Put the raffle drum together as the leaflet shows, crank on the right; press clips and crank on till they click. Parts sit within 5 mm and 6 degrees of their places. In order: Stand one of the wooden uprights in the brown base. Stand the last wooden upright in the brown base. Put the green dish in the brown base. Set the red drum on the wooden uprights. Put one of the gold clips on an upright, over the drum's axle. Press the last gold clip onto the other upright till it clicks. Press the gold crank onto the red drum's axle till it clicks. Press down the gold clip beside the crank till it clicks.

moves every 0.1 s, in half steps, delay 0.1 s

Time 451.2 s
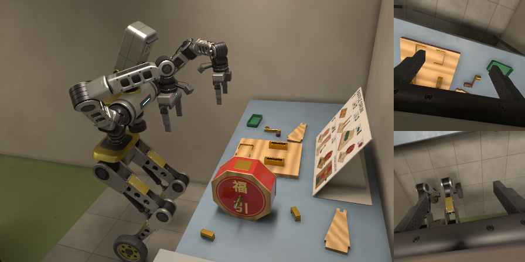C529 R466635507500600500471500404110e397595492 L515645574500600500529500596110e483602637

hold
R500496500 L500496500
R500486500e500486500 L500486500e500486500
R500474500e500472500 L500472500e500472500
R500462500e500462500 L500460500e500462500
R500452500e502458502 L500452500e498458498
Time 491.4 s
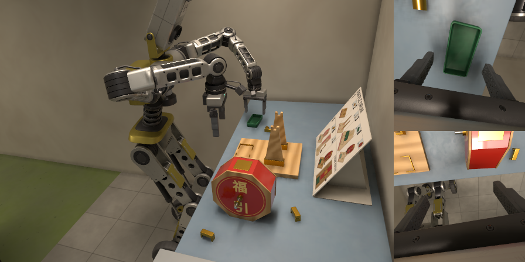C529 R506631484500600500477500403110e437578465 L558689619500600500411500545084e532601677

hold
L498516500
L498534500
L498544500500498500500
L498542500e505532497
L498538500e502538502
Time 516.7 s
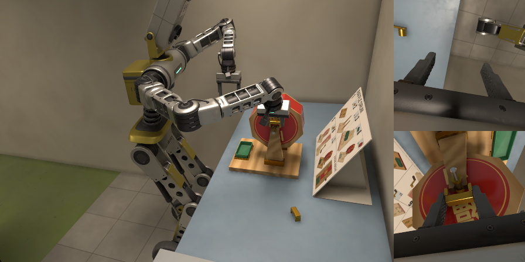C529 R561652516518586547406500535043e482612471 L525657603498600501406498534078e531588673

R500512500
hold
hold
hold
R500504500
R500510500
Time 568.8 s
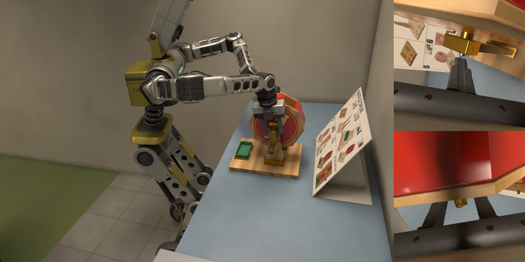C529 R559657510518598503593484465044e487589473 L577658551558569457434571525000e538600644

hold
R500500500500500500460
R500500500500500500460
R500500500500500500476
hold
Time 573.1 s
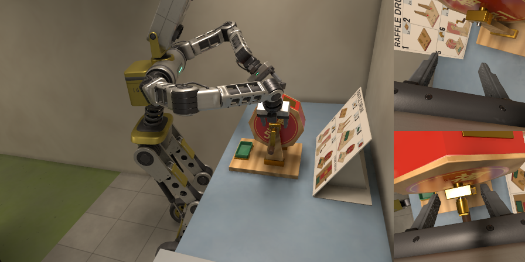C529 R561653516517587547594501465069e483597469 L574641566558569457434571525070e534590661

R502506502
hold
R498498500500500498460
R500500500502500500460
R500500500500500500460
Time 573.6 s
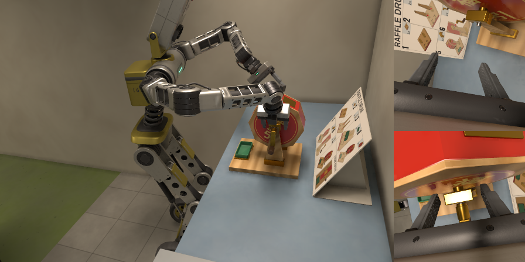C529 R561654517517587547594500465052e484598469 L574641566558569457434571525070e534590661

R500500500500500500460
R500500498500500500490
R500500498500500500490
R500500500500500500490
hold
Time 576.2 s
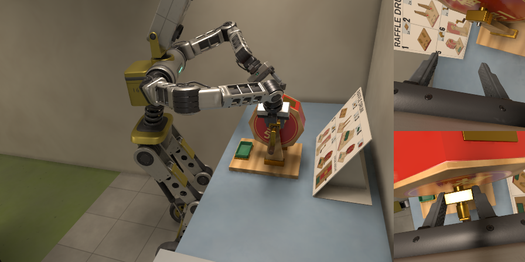C529 R561654516517586547594500465043e483596469 L574641566558569457434571525070e534591661

R500520500
R500524498
R498534498
R498542498
R497542495
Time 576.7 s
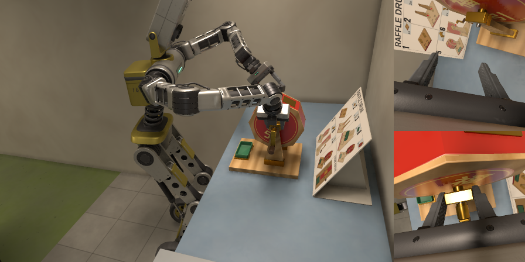C529 R562654517519585549594499465043e483597469 L574640566558569457434571525070e534590661

hold
hold
hold
R499526496 L505502497
R499510496
R498498498
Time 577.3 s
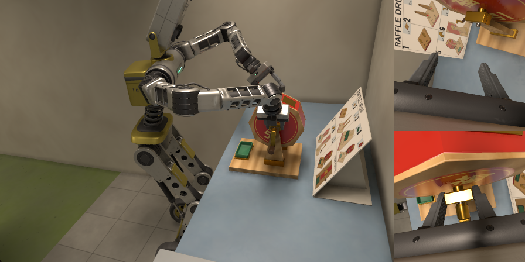C529 R561655517518586548594500465043e483598469 L574641566558569457434571525070e534591660

R498490498
R498488498
hold
hold
hold
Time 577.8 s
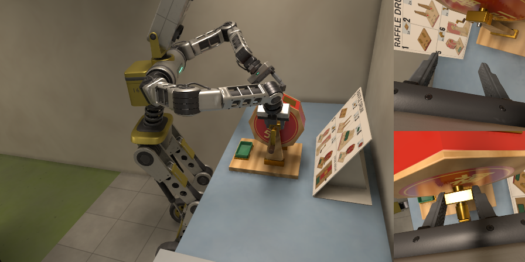C529 R561654517518586548594500465043e483597469 L574641566558569457434571525070e534590660

R498498498
R498504498498500502527
hold
R498504500
hold
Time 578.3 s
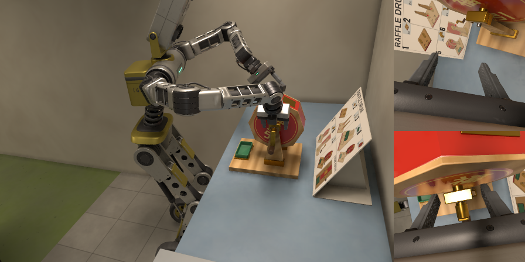C529 R561654516517586547594500465070e483597469 L574641566558569457434571525070e534590660

R498498500
R496482489
R491464478
R483450469
R473446465
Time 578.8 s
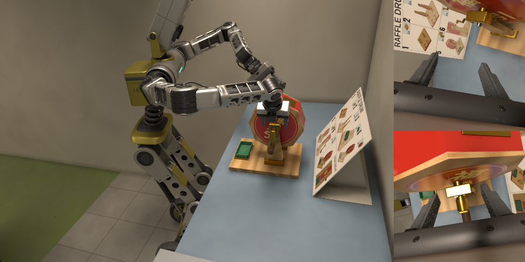C529 R559648512517587547594500465070e480595467 L574641566558569457434571525070e534590660

R462452461
R454460462
R457472466
R466480474
R482490487
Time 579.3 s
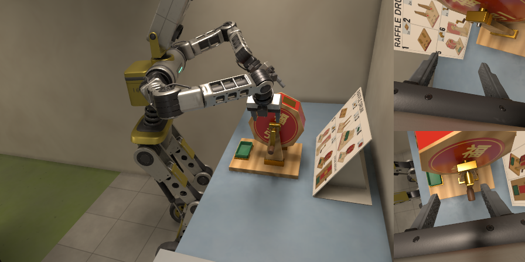C529 R549638503517587547594500465070e469595463 L574641566558569457434571525070e534591660

hold
hold
hold
hold
hold
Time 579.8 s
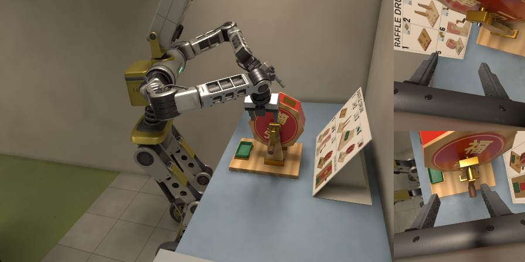C529 R548637502517587547594500465070e468595463 L574641566558569457434571525070e534590660

R500500500
hold
hold
hold
hold
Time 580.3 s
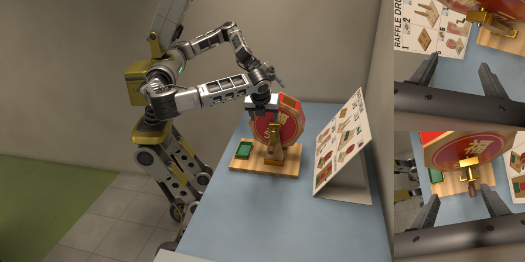C529 R548637502517587547594501465070e468595463 L574641566558569457434571525070e534590660

done
